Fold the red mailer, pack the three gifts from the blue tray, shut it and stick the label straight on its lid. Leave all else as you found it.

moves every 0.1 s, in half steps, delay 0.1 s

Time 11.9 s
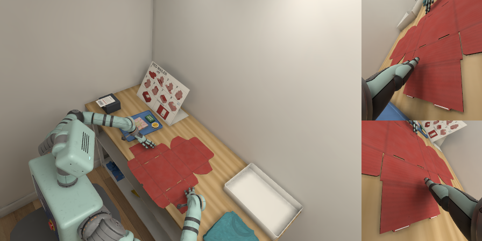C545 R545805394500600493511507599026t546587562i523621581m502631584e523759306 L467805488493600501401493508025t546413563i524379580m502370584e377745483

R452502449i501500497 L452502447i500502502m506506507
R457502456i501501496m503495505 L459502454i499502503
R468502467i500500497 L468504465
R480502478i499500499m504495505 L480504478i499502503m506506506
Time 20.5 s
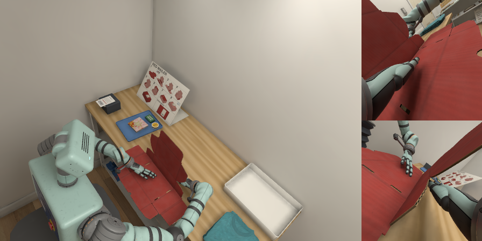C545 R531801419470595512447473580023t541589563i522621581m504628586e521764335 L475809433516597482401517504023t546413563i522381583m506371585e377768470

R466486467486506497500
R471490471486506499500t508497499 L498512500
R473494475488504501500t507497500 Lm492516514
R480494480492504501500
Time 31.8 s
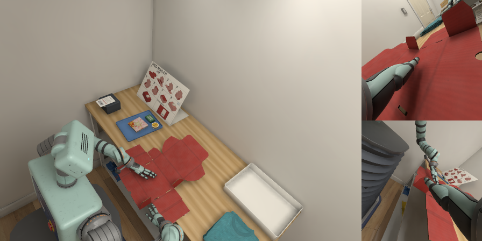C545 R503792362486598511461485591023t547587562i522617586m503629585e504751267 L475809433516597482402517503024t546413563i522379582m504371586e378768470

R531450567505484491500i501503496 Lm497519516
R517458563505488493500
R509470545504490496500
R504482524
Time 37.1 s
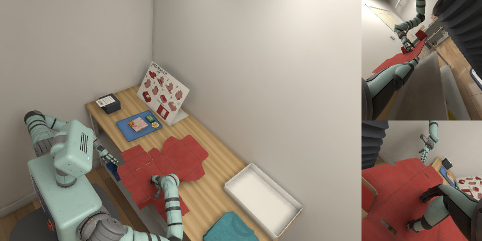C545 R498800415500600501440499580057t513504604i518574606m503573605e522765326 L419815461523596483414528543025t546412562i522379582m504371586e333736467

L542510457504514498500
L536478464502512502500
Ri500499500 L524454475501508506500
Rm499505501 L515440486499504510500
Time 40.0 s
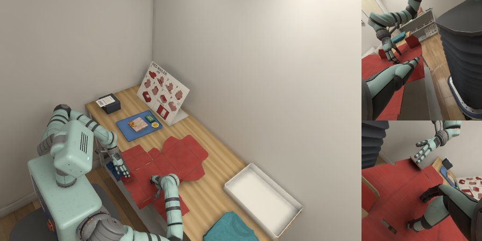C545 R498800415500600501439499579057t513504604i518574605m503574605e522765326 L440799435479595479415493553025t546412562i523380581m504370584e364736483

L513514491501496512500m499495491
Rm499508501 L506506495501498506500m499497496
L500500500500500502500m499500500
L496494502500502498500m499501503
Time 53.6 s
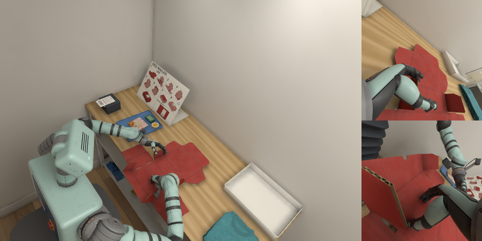C545 R498800416500600500440500580053t512507604i517573605m503573604e522764327 L502785463558511419431454444061t513497605i518424606m504423605e388754479

L476480480509502487500
L472480479510504485500m499502500
L469480477512504485500
L469484477511502487500m498503500
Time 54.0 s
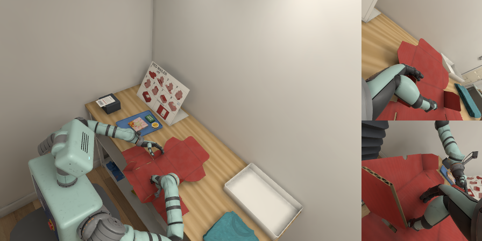C545 R498800416500600500440500580053t512507604i517573605m503573604e522764327 L496782459558510419427464443062t513497605i518424606m505422605e382755479

L467488475507502487500
L467490475505502491500m498503500
L467492475504502496500
L467496473
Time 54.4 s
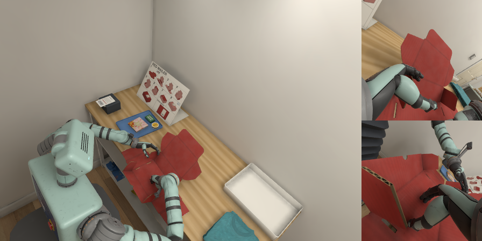C545 R498800415500600500440500580053t512507604i517573605m503573604e522764327 L489779454558511419423475441061t513497605i518424606m504423605e374757477

L467500473m498502500
L467504475
L469508477
L478508482m498501500
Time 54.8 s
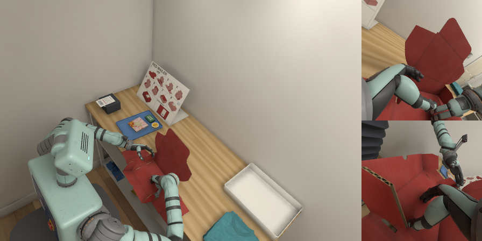C545 R498800415500600500440500580053t512507604i517573605m503573604e522764327 L482779449558511419423476441061t513497605i518424606m504424605e367755477

L487506487
L493502493m498500500
hold
hold
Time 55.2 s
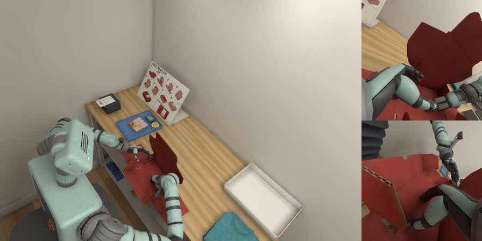C545 R498800415500600500440500580053t512507604i517573605m503573604e522764327 L479780447558510419423476441060t513497605i518424606m503425605e364755476

R504496496504502504500t501500500i500497500m500498501 L500502498m499499500
R506474497511504507500t501507500i500492500m500496500 L500504498
R508438495521508512500t501519498i500485499m500492499e499502468 L500504498
R509412487530512515500t502530494i500479497m501489498e499500454 L498506496
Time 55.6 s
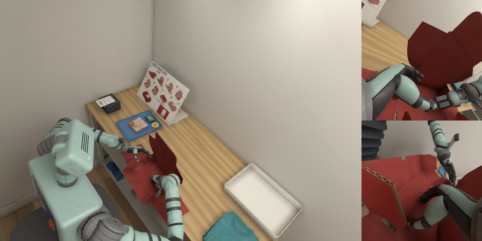C545 R499798416498600503441496581050t513508604i517570605m503572605e522764325 L479780447558510419423476442060t513497605i518424606m504425605e364756476

R505406467532512519500t499499500i501500500m500499500e497500434 Lm498497500
R497412450534512519500t499495501i500501501m500497501 L500506498
R487432429534514519500t499495503i500499502m500493502 Lm497497500
R475454410534514521500t500508501i500490501m500489501
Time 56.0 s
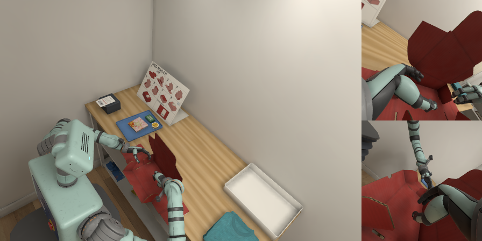C545 R500779410487595527450470582030t513521604i518561605m503566604e521764311 L478781446558511419423476441060t513497605i518424606m505425605e364756476

R467480399536512520500t500511500i500488500m500488500e406536365
R467502397536512520500t500505500i500493500m500489500e370542369 Lm496496500
R474526400534514519500t500504500i500496500m500494500e343540384 Lm495496499
R478548408530514517500t500501499i500497499m500499499e330536411
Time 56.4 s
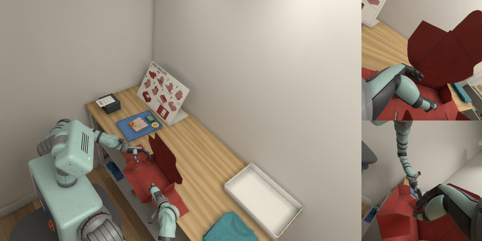C545 R493773390478582553465443574010t513528604i518550606m503552606e502771282 L478781446558511419423476441060t513497605i518424606m505425606e364756476

R484570425528512513500t501514495i499490496m500496497
R490588447525510511500t500502500i500499500m500498500
R487598469523510510500t500504499i500497499m500498500 Lm495497500
R477600490521510508500t500503499i500498499m500499500
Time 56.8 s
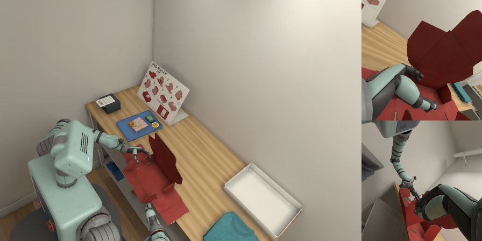C545 R490787374476566571478425562000t513535603i517544604m503548604e468779270 L478781446558511419423477441061t513497605i518424606m504424605e364757476

R464586518517506504500t500497501i500502500m500500501
R452564541512504503500m500500501
R444536564506500503500 Lm494497500
R440514579500496502500i500502501
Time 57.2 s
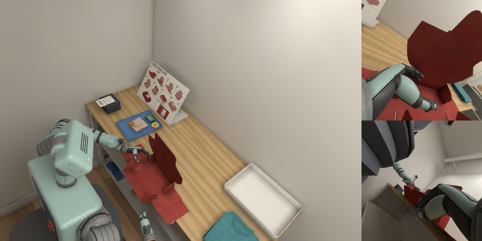C545 R482806377478554581485416552002t513533604i517546604m503548605e450786280 L478781446558511419423477441061t513497605i518424606m504424605e364756476

R437502587498494500500
R437496591500492500500e499520550
R437494591500492500500e524518540
R439492589498494500500e534518539 Lm495497499
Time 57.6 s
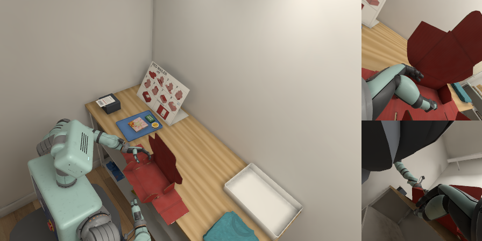C545 R468808396474552581484415550004t513531604i517548605m503548605e447791291 L478780446558511419422477441061t513497605i518424606m504424606e364757476

R450488578498494500500e540516536
R466482564498496498500e538512534
R486474544494498497500
R503464526490502497500 Lm495496499
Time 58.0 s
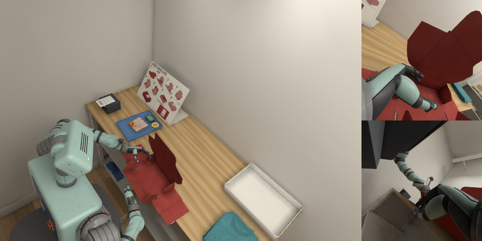C545 R457806413471553579481415550005t513531604i517548605m503548605e454794300 L478780446558511419422477441061t513497605i518424606m503424605e364757476

R514460517490504497500
R518458514490504497500
R524458516490506497500 Lm495495500
R526464519492506497500m500501500
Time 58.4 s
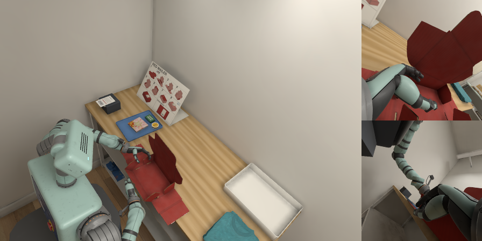C545 R459798418474560575480420557004t513531604i517548605m503547605e463795302 L478780446558511419422477441061t513497605i518424606m503424605e364757476

R528472521492506497500
R528478521492506499500m500502500
R522482516494504499500
R515488510 L500506500
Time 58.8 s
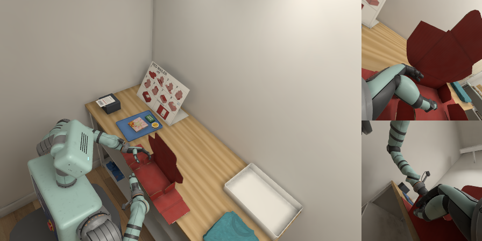C545 R465793422478566572481425563004t513531604i517548605m504546605e466796308 L478780446558511419422477441061t513497605i518424606m503423605e364757476

R509494505498502500500m499503501
Rm499504502
hold
Rm500505502 Lm494498500
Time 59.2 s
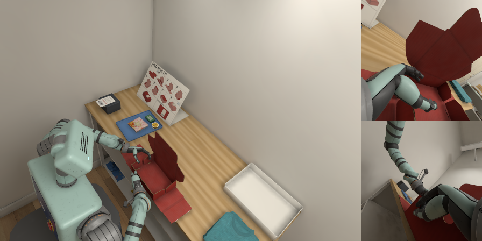C545 R467791424480567571482426565004t513531604i517548605m503546604e467796310 L478780446558511419422477441062t513497605i518424606m504422605e364757476

hold
hold
Rm500504501 L500508500500500498500m495499499
L500510498503500492500
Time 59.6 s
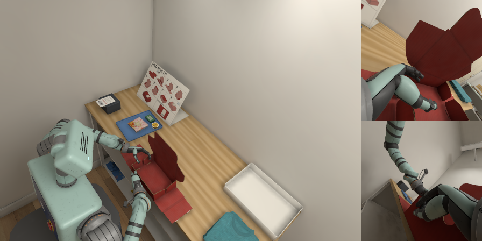C545 R467791424480567571482426565004t513531604i517548605m504547605e467796310 L478780446558511419422477441062t513497605i518424606m503423606e364757476

Rm499504501 L498512498510500485500e487562455
L498514500516500478500
L498514500517502474500
R500498500 L496514502519500472500
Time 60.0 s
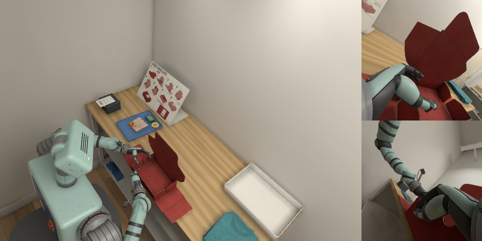C545 R467791424480567571482426565005t513531604i517548605m503549605e467796310 L478782446559511420420493440062t513497605i518424606m502422605e361770466

Rm500502501 L496514500517498474500m497500500
L496512500516500478500m498501500
R498498496m500501501 L498510500510500485500t497498500i500502500m502501501
R499498490m500499500 L500508500505500491500t494494500i500505500m504503500
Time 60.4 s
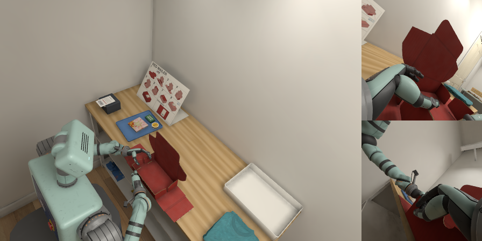C545 R467791424480567571482426564006t513531604i517548605m503550606e467796310 L478784447561511421421516441062t519497605i518424606m499421605e363784449

R499500470502500500500m500497499e489496469 L502508500t492491500i500507500m503505500
R503502447504502500500e488490443 Lt492494500i500504500
R518506426508506501500e500480418 Lt491500499i500501500
R537510414514510503500e504470405 Lt492505499i500498500
